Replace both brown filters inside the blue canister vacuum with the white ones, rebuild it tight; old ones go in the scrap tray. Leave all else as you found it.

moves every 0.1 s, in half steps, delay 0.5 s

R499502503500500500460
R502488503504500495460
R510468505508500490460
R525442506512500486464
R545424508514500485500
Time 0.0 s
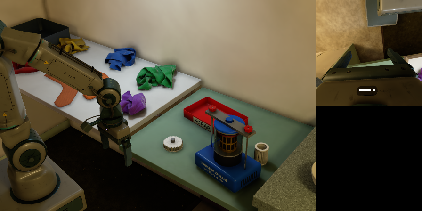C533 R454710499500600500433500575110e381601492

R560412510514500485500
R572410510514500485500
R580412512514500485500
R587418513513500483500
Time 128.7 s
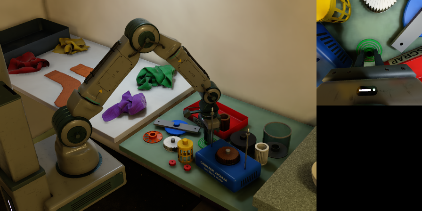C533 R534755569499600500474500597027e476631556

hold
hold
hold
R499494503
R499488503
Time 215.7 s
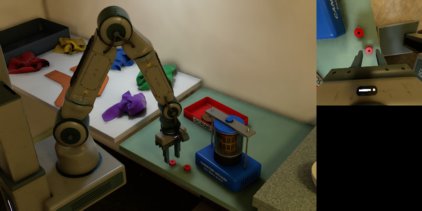C533 R497750539500600500421500439039e458612532

R498526501
R498514501
hold
hold
R498502501500500500482
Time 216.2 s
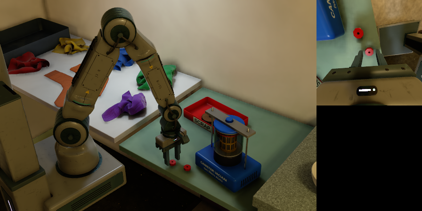C533 R497753540500600500421500439039e461613532

hold
hold
hold
hold
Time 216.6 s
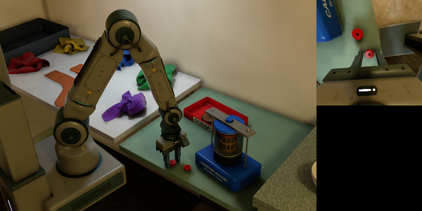C533 R497756540500600500421500439039e464615533

hold
R501482497
R505462490500498500500
R517440471500494500500
R529428452500490500500
R540420438500486500500
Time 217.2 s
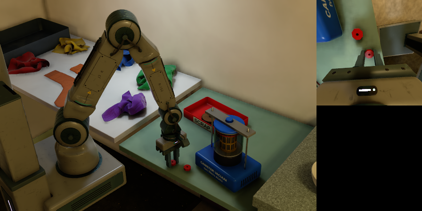C533 R497756539500600500421500439025e464615533

R542418435500484500500
R549420435500482500500
R553422437497480499500
R558422441497480499500
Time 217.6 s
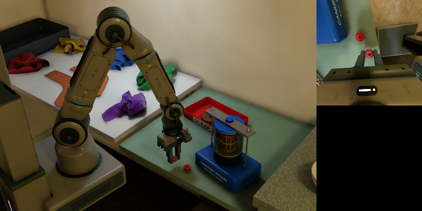C533 R500747535500600500423500437025e458612530

R562422444500480500500
R567424448500480500500
R571426452500480500500
R576426463500480500500
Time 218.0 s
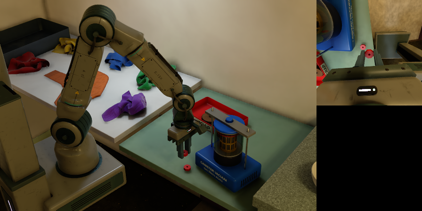C533 R508732523500600501429500429025e448607522

R582428469499480498500
R587434482499482498500
R591438496500482500500
R594450516500482500500
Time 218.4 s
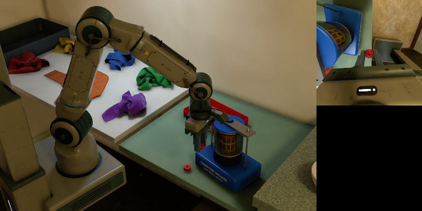C533 R523713510500600500442500419025e447607518

R590464529499486498500
R574484537499492498500
R551500534
R525516522500498500500
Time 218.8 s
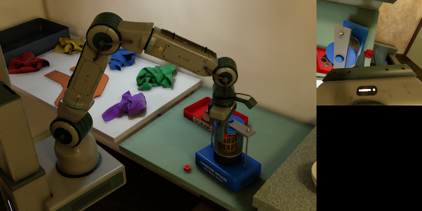C533 R541698504500600500454500411025e454611515

R506524510
R498518504
hold
hold
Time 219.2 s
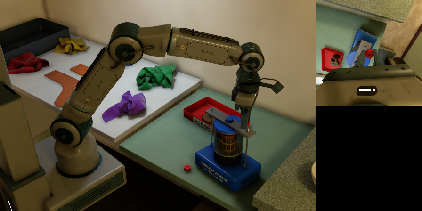C533 R558692510500600500462500408025e468619514

hold
hold
R498504501
R498508501
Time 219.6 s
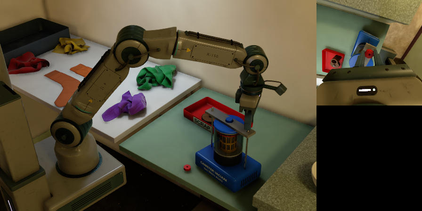C533 R560695511500600500462500407025e472621515

R498512501
R498512501
R498510501
R498510501
R498512501
R498510501
R498508501
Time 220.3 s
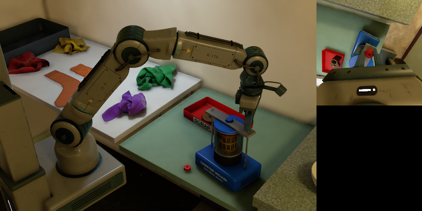C533 R560696511500600500462500407025e472621515

R498506501
hold
hold
R498502501499504498505
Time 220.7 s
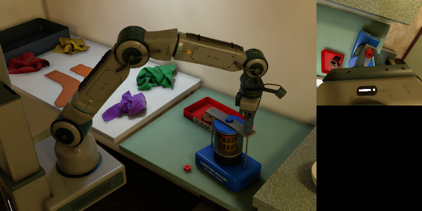C533 R560698511500600500462500407025e472622515

R498502501499514498500
R498502501500550500500
R498502501500586500500
R498502501500608500500
R499502503500612500500
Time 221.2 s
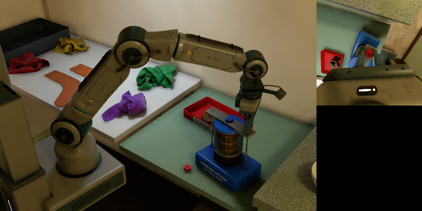C533 R560699511500600500462500407025e472622515

R499502503500612500500
R499502503500612500500
R499502503500612500500
R499502503500612500500
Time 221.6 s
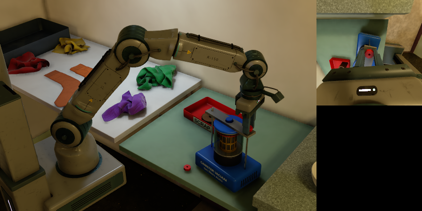C533 R560699511500600500442500419025e472621517

R499502503500612500500
R499502503500612500500
R499504503500614500500
R501504502500614500500
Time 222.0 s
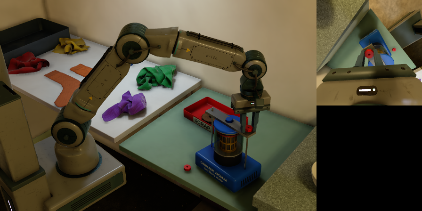C533 R560699511500600500400500495025e473621521

R501504502500612500500
R501504502499612498500
R501504502499612498500
R501504502500612500500e517516525
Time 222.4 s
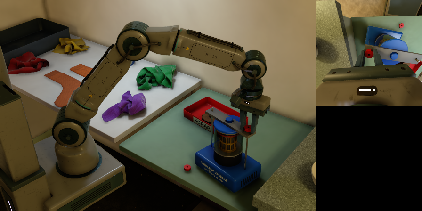C533 R560699511500600500427500568025e473622526

R501504502500612500500
R501504502499612498500
R501504502499612498500
R501504502500614500500
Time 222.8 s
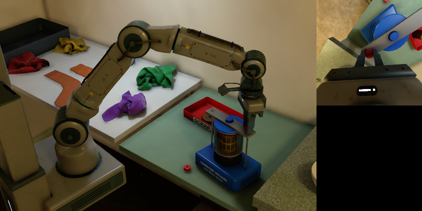C533 R560699511500600500488500599025e474622531

R501504502500614500500
R499504503499612498500
R499504503499612498500
R499504503500612500500
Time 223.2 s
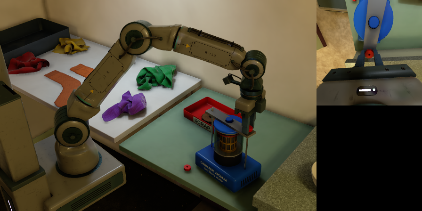C533 R560699511500600500570500571025e475624536

R498504501500612500500
R498504501500612500500
R498506501500612500500
R498506501500606500500e522530522
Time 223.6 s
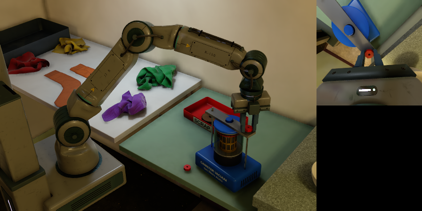C533 R560699511500600500600500498025e476625541

R499506503500568500500
R498506504498528501500
hold
hold
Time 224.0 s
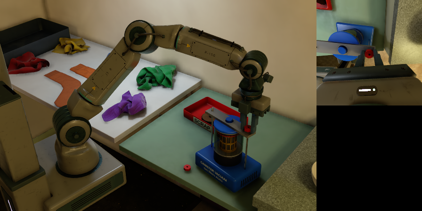C533 R560699511500600500568500427025e478628546

R498502501500500500500
hold
hold
hold
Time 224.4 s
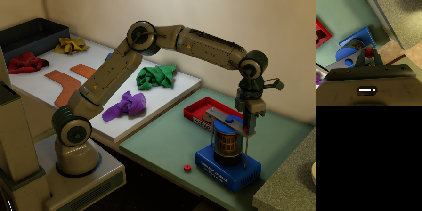C533 R560699511500600500524500403025e479631550

R498504504500494500510
R498504504500484500500
R497504502500448500500
R497502499500408500500
R497500499500388500500
R498500501500384500500
R499500503499382498500
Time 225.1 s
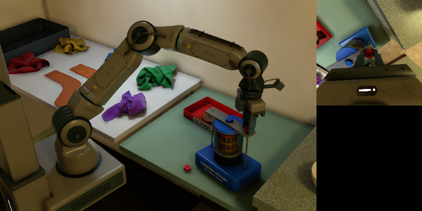C533 R560699511500600500525500403035e479631550

R498500501499382498500
R497500502500382500500
R497500502500384500500
R498500501500384500500
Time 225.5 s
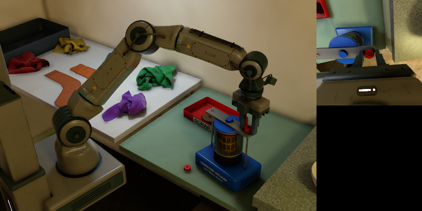C533 R560700511500600500572500430035e478628547

R498500501500382500500
R498502501498382501500
R498500501500384500500
R498500504500384500500
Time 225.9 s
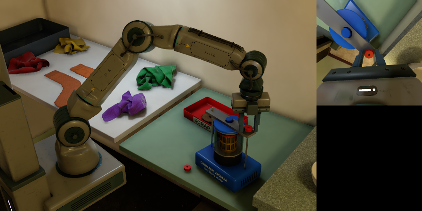C533 R560699511500600500600500496035e476625541

R498500501500382500500
R498502501500382500500
R498500501500384500500
R498500501499384498500
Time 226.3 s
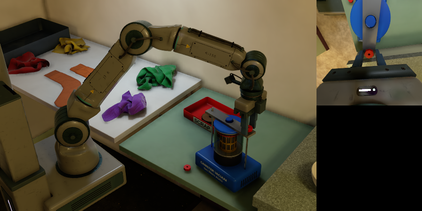C533 R560699511500600500562500579035e475623535

R498500501499382498500
R497502502500382500500
R498502501498382501500
R498502501498384501500
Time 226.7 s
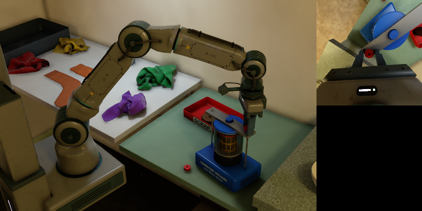C533 R560699511500600500483500599035e474622530

R498500501500384500500
R498500501500382500500
R498500501500382500500e508508479
R498502504500384500500
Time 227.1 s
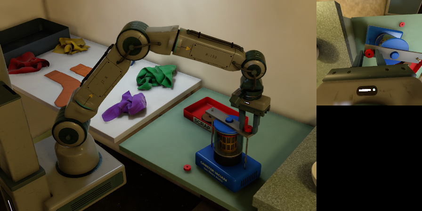C533 R560699511500600500415500553035e473621525

R498502504500390500500
R498502501500426500500
R498500501500468500485
R498502504500498500500
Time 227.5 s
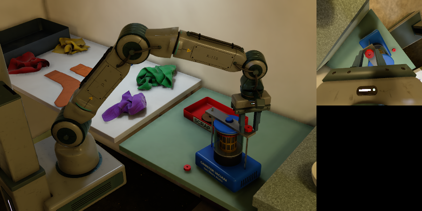C533 R560699511500600500404500473035e473621520

R497502502500516500500
R497502502500556500500
R497502502500594500500
R498502504500614500500
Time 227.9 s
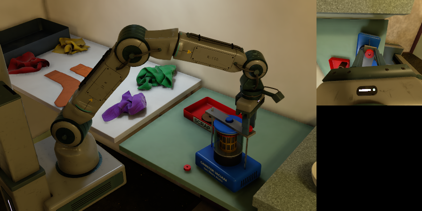C533 R560699511500600500446500416035e473621516

R498502504500616500500
R498502504500616500500
R499502503500618500500
R499502503499618498500
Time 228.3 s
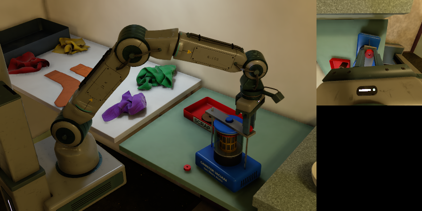C533 R560699511500600500435500424025e473621517

R500502504499618498500
R500502504500616500500
R500502504500616500500
R502502503499618498500
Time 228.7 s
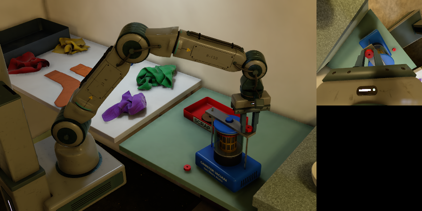C533 R560699511500600500400500496025e473621522

R502502503499618498500
R502502503499618498500
R501502502499618498500
R501502502499618498500
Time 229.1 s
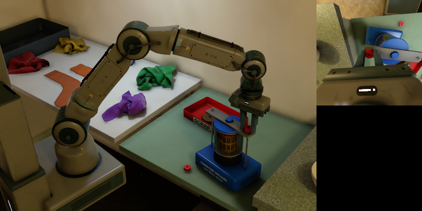C533 R560699511499600500430500572025e473621527

R501502502499616498500
R501504502500616500500
R501504502500618500500
R501504502499618498500
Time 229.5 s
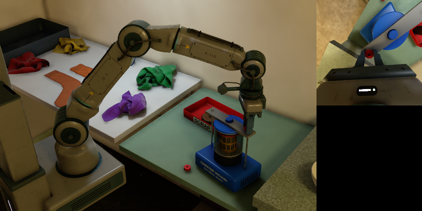C533 R559699511499600500507500600025e474622532

R501504502499618498500e520524525
R500504500500618500500
R498504501500618500500
R498504501500618500500
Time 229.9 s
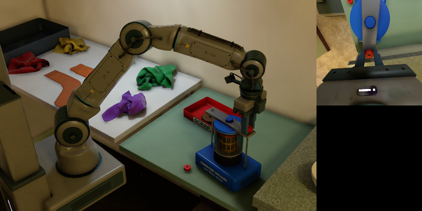C533 R560699512500600500578500562025e475624537

R498504501500618500500
R498504501500616500500
R497504502500610500500
R497504502500572500500
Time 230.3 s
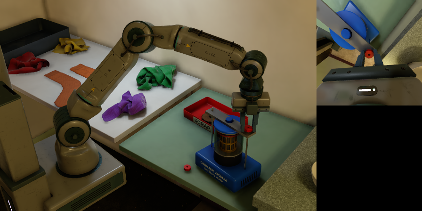C533 R560699512500600500599500483025e477626543

hold
hold
hold
R497504502498496501510
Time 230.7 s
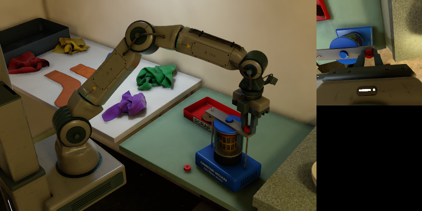C533 R560699511500600500553500415025e478629548

R497504502498486501500
R497504502500448500500
R498502501500408500500
R497500499500386500500
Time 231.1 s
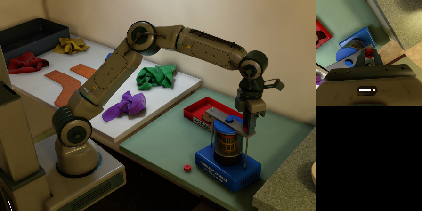C533 R560699511500600500524500403025e479631550

R498500501500382500500e506494471
R498500501500384500500
R498502501500384500500
R498500501500382500500
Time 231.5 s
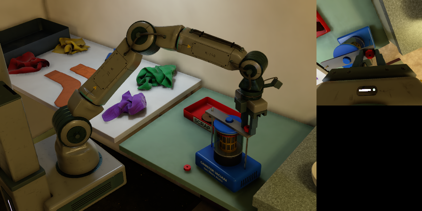C533 R560700512500600500539500408035e479630549

R498500501500382500500
R498500501500382500500
R498500501500384500500
R497500502500384500500
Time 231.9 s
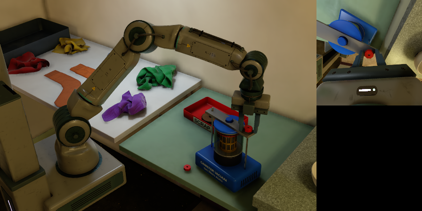C533 R560700511500600500597500475035e477627544

R497500502500384500500
R498502501500382500500
R498502501500382500500
R498502501500382500500
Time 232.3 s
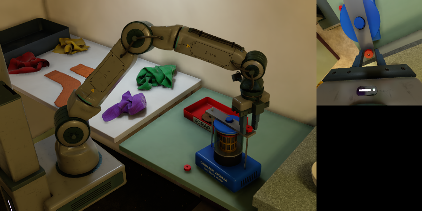C533 R560699511500600500583500556035e476624538

R497500502500384500500
R498500501500384500500
R498500501500382500500
R498502501499382498500
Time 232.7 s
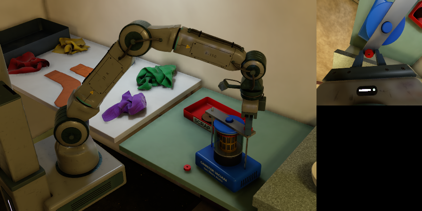C533 R560699511500600500514500599035e475623533

R498502501499384498500
R497502502500384500500
R498502501498382501500
R498500501500382500500
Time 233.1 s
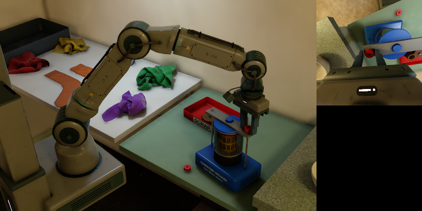C533 R560699511500600500436499577035e474622527

R499500503500382500500
R498502501500384500500
R498502501500390500500
R497502502500426500500
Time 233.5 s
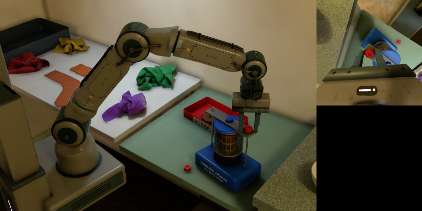C533 R560699511500600500401500515035e473621522

R498500504499468498485
R498502504499496498500
R499500503500512500500
R497502502500550500500
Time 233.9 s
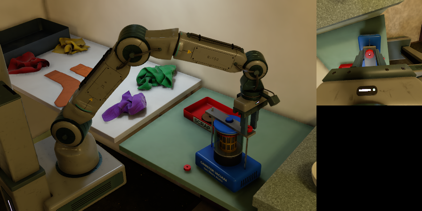C533 R560699511500600500430500429035e473621517

R497502502500588500500
R498502504500608500500
R498502504500612500500
R499502503502612499500
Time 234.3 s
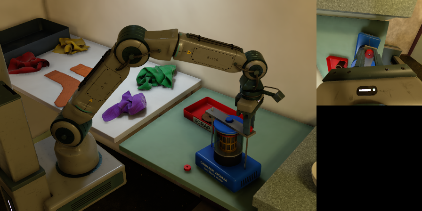C533 R560699511500600500447500415025e472621515

R499502503502614499500
R499502503500614500500
R500502504500612500500
R500502504500612500500e515512524
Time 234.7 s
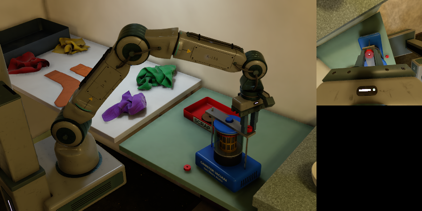C533 R560699511500600500408500461025e473621519

R500502504500612500500
R502502503499612498500
R502502503499614498500
R502502503499614498500
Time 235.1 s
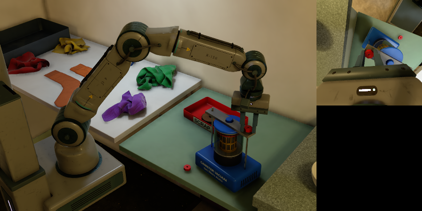C533 R560699511500600500408500540025e473621523

R502502503499612498500
R502502503499612498500
R501504502499612498500
R503504501499612498500
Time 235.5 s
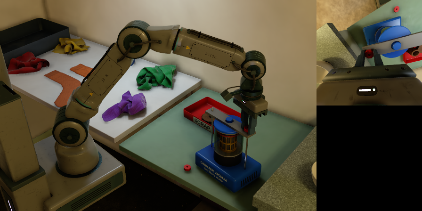C533 R559699511499600500464500593025e474622529

R503504501499614498500
R501504502499614498500
R501504502499612498500
R501504502499612498500
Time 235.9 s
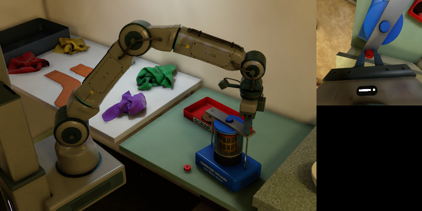C533 R560699512499600500543500590025e475623533

R500504500500610500500
R500504500500592500500e520524521
R498504501500572500500
R498504501500560500500
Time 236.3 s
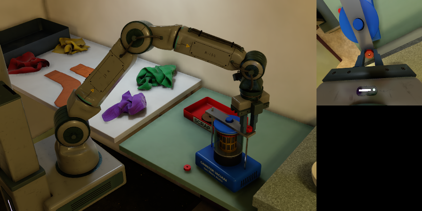C533 R560699512500600501595500532025e476624538

R498504501498558501500
R498504501498558501500
R498504501500558500500
R498504501500558500500
